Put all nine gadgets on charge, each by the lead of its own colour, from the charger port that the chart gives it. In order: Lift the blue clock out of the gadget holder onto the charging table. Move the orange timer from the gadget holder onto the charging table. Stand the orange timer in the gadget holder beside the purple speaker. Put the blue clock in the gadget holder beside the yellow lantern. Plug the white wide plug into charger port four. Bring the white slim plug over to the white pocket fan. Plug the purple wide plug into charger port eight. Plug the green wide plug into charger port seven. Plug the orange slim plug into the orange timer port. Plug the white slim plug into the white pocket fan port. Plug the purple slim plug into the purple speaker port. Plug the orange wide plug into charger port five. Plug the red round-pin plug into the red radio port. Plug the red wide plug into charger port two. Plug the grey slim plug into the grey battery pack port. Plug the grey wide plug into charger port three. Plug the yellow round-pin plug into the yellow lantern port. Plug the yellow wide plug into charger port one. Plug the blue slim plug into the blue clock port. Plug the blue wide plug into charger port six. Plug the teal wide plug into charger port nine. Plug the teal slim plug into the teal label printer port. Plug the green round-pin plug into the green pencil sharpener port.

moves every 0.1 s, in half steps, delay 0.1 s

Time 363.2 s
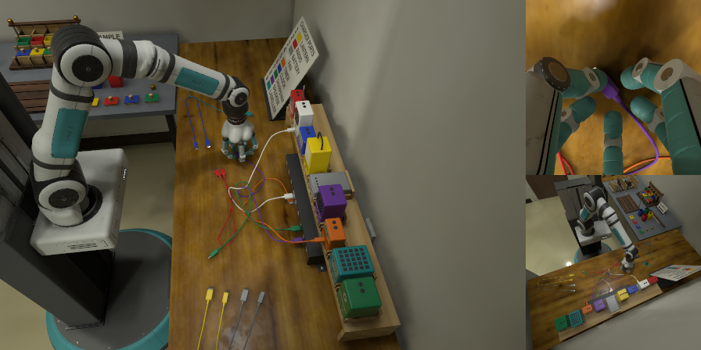C552 R483719453502600498576497435032t500477646i523493647m514520647r485520647l477493647e408601410

R498506500t500493503
R496506500t500492503
R496506500
hold
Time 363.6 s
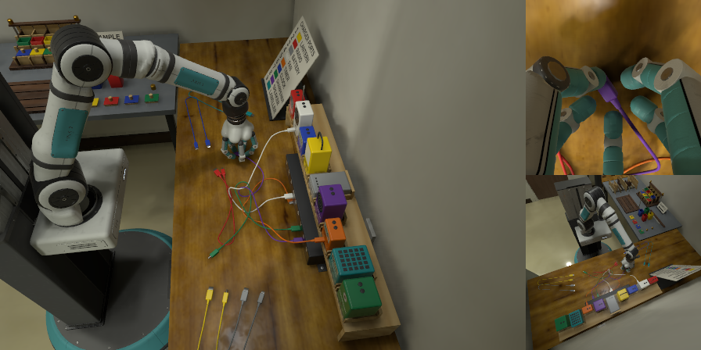C552 R482720453502600498576497435034t500474647i523493647m514520647r485520647l477493647e408601410

hold
hold
R500506496504500504500t500496502
R500508496506500508500t500497502
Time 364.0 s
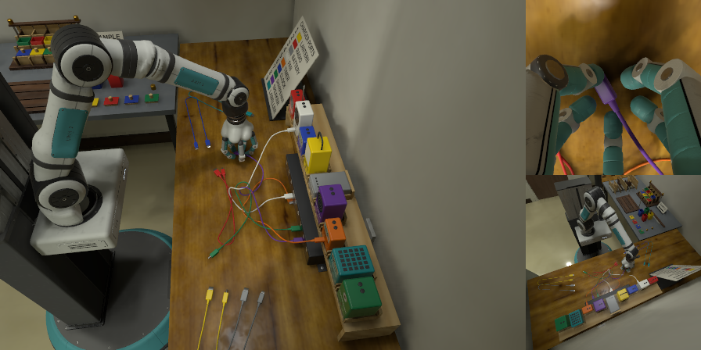C552 R482720453501600499576499435035t500473647i523493647m514520647r485520647l477493647e409601410

hold
R498506498502500502500t500499501
hold
Rt500499500
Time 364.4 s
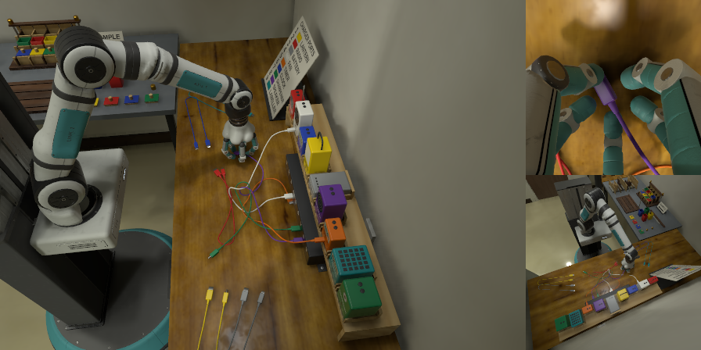C552 R482720453498600501576502435035t500473647i523493647m514520647r485520647l477493647e410601410

hold
R498506498t500500501
R496506500t500500501
hold
Rt500499500
Rt500499500
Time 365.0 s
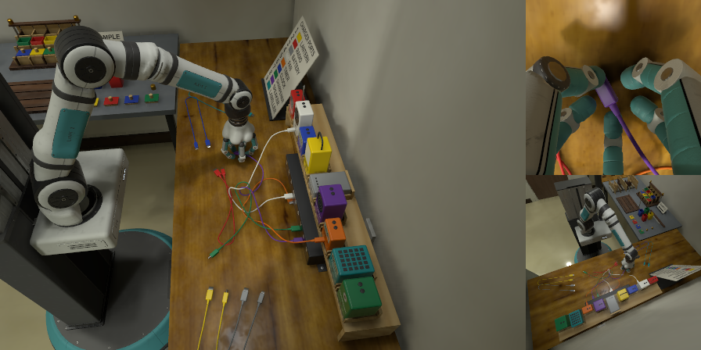C552 R482720453498600501576502435033t500475646i523493647m514520647r485520647l477493647e409601410

hold
Ri498501500m499498500r501498500l502500500
Ri495502500m497496500r503496500l505501500
Rm497496500
Ri495501500m497495500r504496500l505502500
Ri495501500m497495500r504496500l505502500
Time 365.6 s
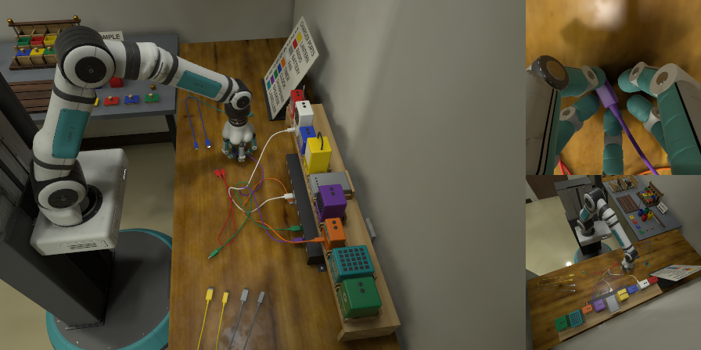C552 R482720453498600501576502435026t500475646i518494647m511515647r489516647l482494647e410601410

Rt500500501i495501500m497495500r503495500l505502500
Ri495502500m497495500r503495500l505502500
Ri495502499m496495499r503495499l506502499
Rt500499500i494502499m496495499r504495499l501500499
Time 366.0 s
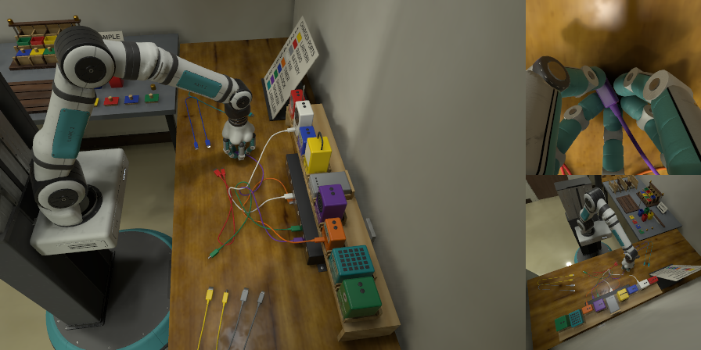C552 R482720453498600501576502435019t500476647i513496647m508511647r492511647l486495648e409601410

Rm499499499r501499499l500500499
Rt500502499i499501499m498498498r502498498l504501498
Rt500502500
Rm499498499r501498499
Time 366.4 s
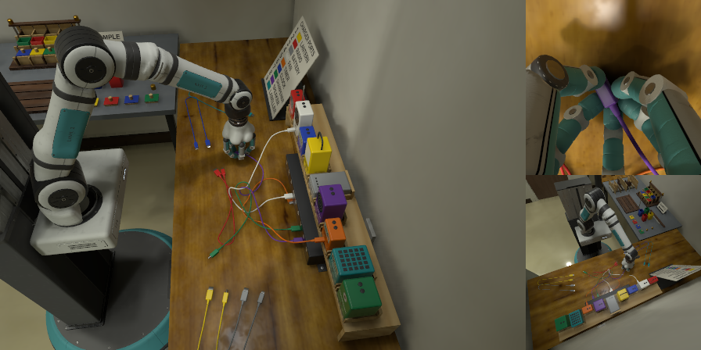C552 R482720453498600501576502435017t500476646i512496647m507510647r493511647l486495647e410602410

hold
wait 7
R500504496500500500500
hold
hold
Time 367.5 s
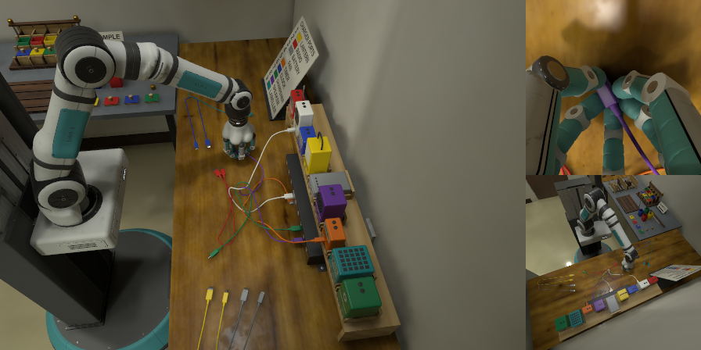C552 R482720453498600502576503435018t500476646i512496647m508510647r493511647l486496647e410602410

R498496498t500502500i496501499m497496498r502495498l505502498
R498488498t500506498i492502495m494492495r504492495l510503495
R498482496i491502495r504492495
R498478498t500506497i491503494m494492495r505492495l511504494
